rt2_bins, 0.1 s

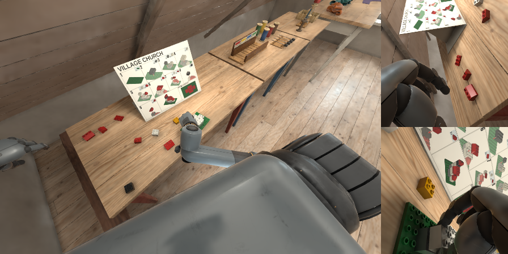R 443 -193 48, 20 -50 -84, 98 12 16, 12, tips 10 26 122, 25 64 124, 6 44 64, -14 43 56. L 492 399 183, 49 20 -85, -46 88 -6, 37, tips 17 -10 124, 27 -83 125, 6 -44 75, -13 -40 67. Camera 112 -30 603, 49 -23 -84, -43 -90 0

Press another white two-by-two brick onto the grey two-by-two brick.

0 128 128 129 128 128 128 254 128 128 128 128 128 128 128 128 128 128 128 128 128 128 128 128 128 128 156 128 128 128 128 128 128 128 128 128 128 128 128
